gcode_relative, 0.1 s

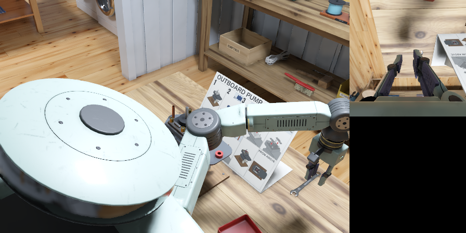R 791 -36 207, 1 0 -100, 2 100 0, 27. Base. Camera 16 -319 1008, 47 61 -63, 79 -61 0

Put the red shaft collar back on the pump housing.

G91 G1 X-15.9 Y-9.9 Z16.6 A0.2 B0.1 C0.0 S26.5
